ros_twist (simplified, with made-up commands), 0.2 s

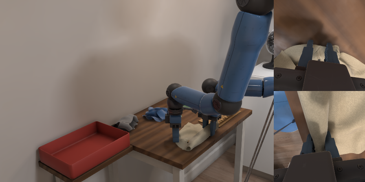R 386 -49 16, 0 0 -100, 100 8 0, 25. L 474 89 14, 0 0 -100, 61 -79 0, 29. Base. Camera -336 1121 702, 67 -66 -33, -71 -70 -5

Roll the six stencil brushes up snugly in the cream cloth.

right_twist: {linear: {x: 0.000, y: 0.000, z: 0.000}, angular: {x: 0.00, y: 0.00, z: 0.00}}
right_gripper: {position: 0.023}
left_twist: {linear: {x: 0.000, y: 0.000, z: 0.000}, angular: {x: 0.00, y: 0.00, z: 0.00}}
left_gripper: {position: 0.028}
cmd_vel: {linear: {x: 0.000, y: 0.000}, angular: {z: 0.00}}
